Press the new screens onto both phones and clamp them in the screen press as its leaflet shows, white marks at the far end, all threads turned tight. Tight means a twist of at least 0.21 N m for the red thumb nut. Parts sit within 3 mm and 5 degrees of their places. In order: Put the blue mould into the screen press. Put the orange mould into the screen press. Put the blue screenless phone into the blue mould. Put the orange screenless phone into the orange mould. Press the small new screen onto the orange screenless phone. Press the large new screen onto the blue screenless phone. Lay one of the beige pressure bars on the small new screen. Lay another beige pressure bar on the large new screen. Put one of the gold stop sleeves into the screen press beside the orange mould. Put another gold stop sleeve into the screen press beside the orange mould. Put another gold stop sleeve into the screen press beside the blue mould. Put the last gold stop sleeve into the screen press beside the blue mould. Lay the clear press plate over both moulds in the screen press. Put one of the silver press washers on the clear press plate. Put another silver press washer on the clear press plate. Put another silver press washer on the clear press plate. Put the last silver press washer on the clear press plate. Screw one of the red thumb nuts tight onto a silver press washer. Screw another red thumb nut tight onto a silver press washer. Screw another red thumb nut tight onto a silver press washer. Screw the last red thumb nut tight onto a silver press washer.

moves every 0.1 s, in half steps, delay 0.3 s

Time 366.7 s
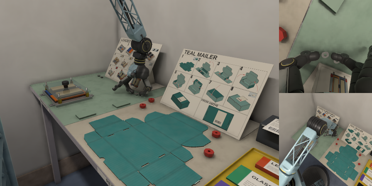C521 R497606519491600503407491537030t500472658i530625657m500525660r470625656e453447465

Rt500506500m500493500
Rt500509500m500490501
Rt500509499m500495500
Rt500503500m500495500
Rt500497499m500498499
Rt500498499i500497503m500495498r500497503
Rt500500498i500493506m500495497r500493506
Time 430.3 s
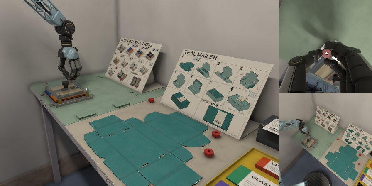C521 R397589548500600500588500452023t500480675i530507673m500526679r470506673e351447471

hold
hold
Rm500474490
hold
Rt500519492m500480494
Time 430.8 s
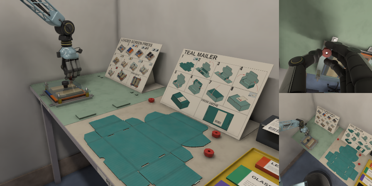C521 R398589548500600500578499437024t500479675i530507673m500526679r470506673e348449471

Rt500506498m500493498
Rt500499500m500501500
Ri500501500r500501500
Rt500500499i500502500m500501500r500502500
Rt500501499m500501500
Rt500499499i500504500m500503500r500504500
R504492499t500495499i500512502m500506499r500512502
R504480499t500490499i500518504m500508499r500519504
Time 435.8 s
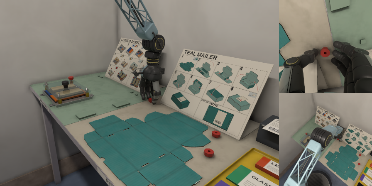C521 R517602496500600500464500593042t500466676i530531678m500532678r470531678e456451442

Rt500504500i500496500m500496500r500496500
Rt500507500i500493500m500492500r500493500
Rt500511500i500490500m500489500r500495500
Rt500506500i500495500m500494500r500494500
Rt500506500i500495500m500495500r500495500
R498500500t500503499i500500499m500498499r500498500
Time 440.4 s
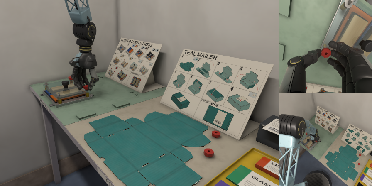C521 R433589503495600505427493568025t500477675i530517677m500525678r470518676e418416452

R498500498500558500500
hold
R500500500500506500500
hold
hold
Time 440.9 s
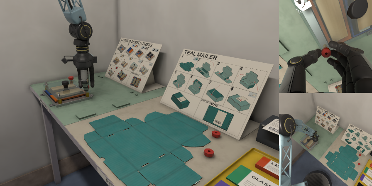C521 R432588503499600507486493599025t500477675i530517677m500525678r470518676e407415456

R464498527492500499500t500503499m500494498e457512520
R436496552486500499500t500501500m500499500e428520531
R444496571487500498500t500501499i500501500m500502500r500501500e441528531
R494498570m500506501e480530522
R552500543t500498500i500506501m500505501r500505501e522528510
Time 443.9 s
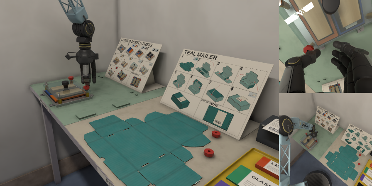C521 R436588516500600499486501599035t500472675i530530678m500530678r470530678e404422460

R422500482e454480502
R410502510e443492512
R445500542t500507499e456508516
R495500554t500509499e484522515
R552502540t500504500e522528508
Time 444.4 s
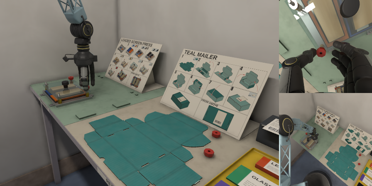C521 R426588508500600500485500599046t500461677i530530678m500530678r470530678e400418459

R581500520t500501500
R581500488
R554502460t500493501
R497502450t500494501
R450498458t500498500
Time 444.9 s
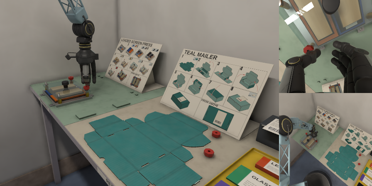C521 R436588516500600499486501599035t500472675i530530678m500530678r470530678e403423461

R422500482
R410500510
R447500542t500507499
R497500553t500508499
R552500541t500503500
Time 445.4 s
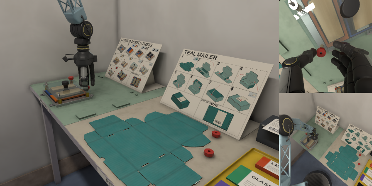C521 R424588510500600500485500599044t500463676i530530678m500530678r470530678e400418459

R581500522
R583502487
R554504460t500494502
R497500450t500495501
R450498458t500498500
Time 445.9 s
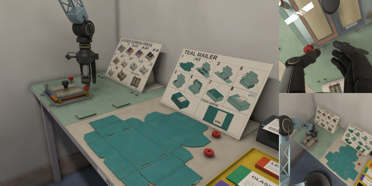C521 R437589515500600499486501599037t500470675i530530678m500530678r470530678e404423461

R422500482
R410502510
R447500542t500507499e450510517
R495500554t500508499
R550500542t500504499
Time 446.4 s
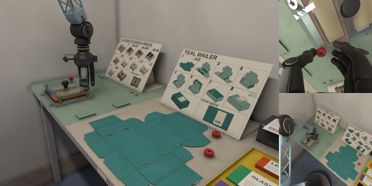C521 R427589508500600500485500599046t500461677i530530678m500530678r470530678e400418459

R581500522
R583500489t500498500
R554502460t500494502
R497500448t500495501
R451498454t500498501
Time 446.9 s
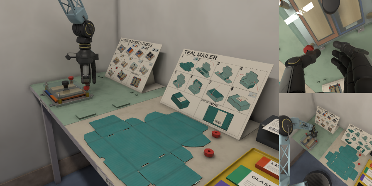C521 R436589516500600499486501599036t500471675i530530678m500530678r470530678e403423461

R423500479
R413502512
R447500546t500506499
R496500560t500507499
R551500546t500503499
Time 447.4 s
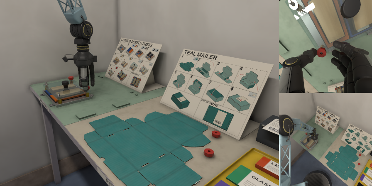C521 R426589508500600500485500599045t500462677i530530678m500530678r470530678e400418459

R581500522
R581500486
R553502454t500495501
R499502435
R460500434
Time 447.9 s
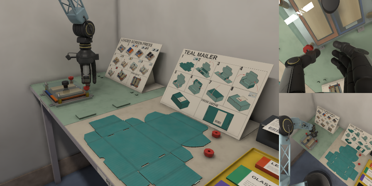C521 R437589515500600499486501599037t500470675i530530678m500530678r470530678e404423461

R459502454
R478502480e484490501
hold
R500500500
hold
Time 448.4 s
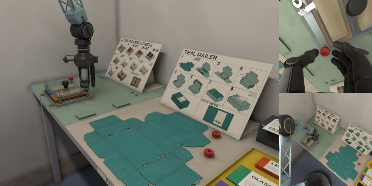C521 R432589504500600500486500599039t500467676i530530678m500530678r470530678e405417458

Rt500503500i500497500m500496500r500496500
R498500500t500506500i500493500m500493500r500493500
R496500499t500510500i500490500m500490500r500490500
Rt500511500i500489500m500489500r500489500
Rt500511500i500489500m500493500r500493500
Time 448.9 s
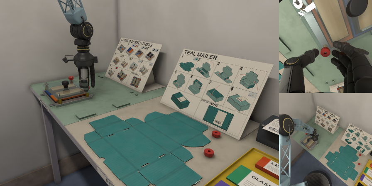C521 R432589504500600500486500599035t500469676i530528678m500527678r470527678e404417458

R500500500500502500500t500498500i500495500m500500499r500494500
Rt500501499i500499500m500496499r500499500
Rt500513495i500497498m500489496r500495498
Rt500526490i500491496m500484495r500489496
R500500500500502500500t500534485i500486494m500480493r500485494
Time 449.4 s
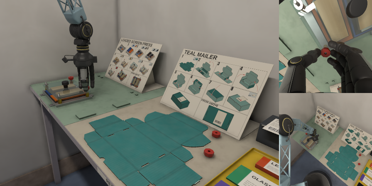C521 R432589504500600500486500599026t500474676i530516678m500523679r470517678e404417458

Rt500531485m500479492
Rm500476492
R499498506500502500500t500528486m500474491
R499498508t500527487i500499500
R499498508500516500500
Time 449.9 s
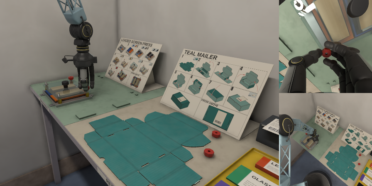C521 R432589503500600500487500599023t500479675i530503672m500526679r470502672e404417458

R499498508500542500500
R499500508500566500500t500526488i500501501m500475492r500501501
R500498510500578500500
R502498510500584500500
R502500510500584500500
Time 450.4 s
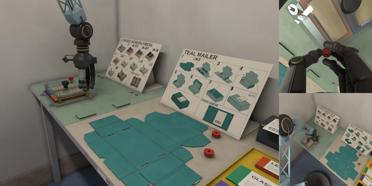C521 R432589503499600500513500599023t500479675i530502672m500526679r470502672e401418459

R504498509500584500500t500525489
R505498507500584500500t500524489i500501500m500476492
R505500507500584500500r500501500e446518518
R507500507498584500500e446522518
R507500505498584498500
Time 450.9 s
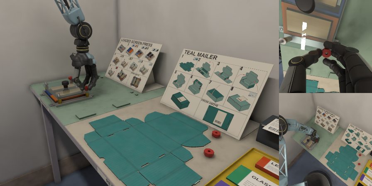C521 R431589504499600501580500560023t500479676i530503673m500525679r470502673e391420462

R509500504500584498500
R509500503500584500500
R508500501500584500500
R508500501500586500500
R508500499500586500500
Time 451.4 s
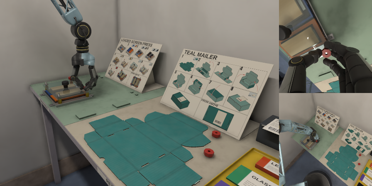C521 R431589504500600500600500500023t500479675i530504673m500525679r470503673e379424465

R509500496500586500500
R509500496500584500500e461524509
R507500495500574500500
R507500495500556500500
R507500495500534500500
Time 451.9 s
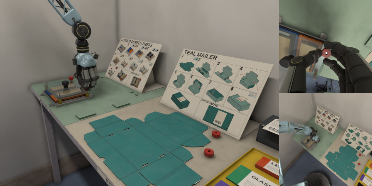C521 R432589505500600500570500429023t500479675i530504673m500525679r470503673e370429468

hold
hold
R509500494500504500500
hold
Rt500519492m500481494
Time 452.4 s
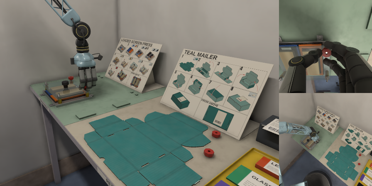C521 R432589505500600500556500417024t500479675i530504673m500526679r470503673e366431468

Rt500506498m500493499
Rt500499500m500501500
Ri500501500r500501500
Rt500501499i500502500r500502500
Rt500501499m500502500
R504498497t500500499i500504500m500504500r500504500
R504490497t500496499i500512502m500506499r500512502
R504480497t500492499i500520504m500507499r500520504
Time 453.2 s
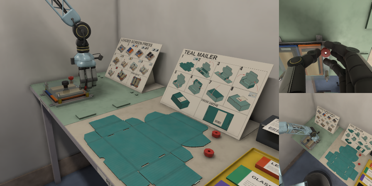C521 R432589504500600500555500416029t500474676i530505673m500527680r470505673e367431468

R507462495500498500500t500489499i500521504m500506499r500521504
R512450488500494500500t500492500i500515503m500503499r500516503
R537456467500484498500t500498500i500509501m500499499
R565474442501472496500t500502501i500504501r500505501
R595490416501462496500t500503500m500497500e588464482
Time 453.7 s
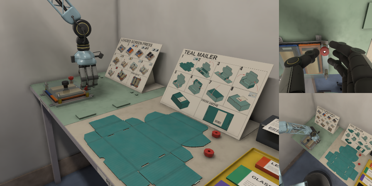C521 R434584503500600500555500417045t500466675i530525677m500534679r470524677e366426466

R609496403501456496500e612464476
R608500401501458496500t500501500i500501500e621466470
R601500407503460495500e622468464
R596498412503462495500
R592498414503464495500
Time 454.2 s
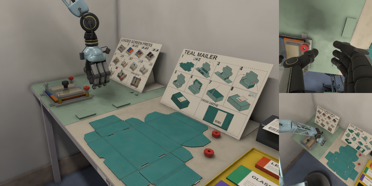C521 R453579485503600502577499436043t500466676i530531678m500532678r470531678e389416461

R589498419504466497500
R587500419502466498500
R588500421504466497500
R586500424504466497500
R589498419504466497500e594496436
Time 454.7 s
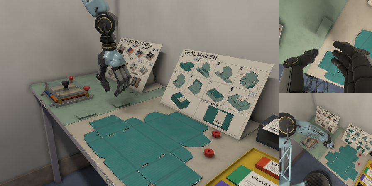C521 R477579464505600506593498463042t500466676i530532678m500531678r470531678e418410448

R589500417504466497500e586502438
R591500417504464497500
R596500412504462499500
R603498406506462499500
R606500402506460499500
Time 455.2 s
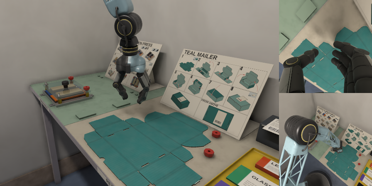C521 R499579444505599511600496493042t500466676i530532678m500531678r470531678e443409431

R614498396506456499500
R619498393506454499500
R622500389506454499500e581542410
R622504387506454501500e578556413
R621512391506452501500e576568413
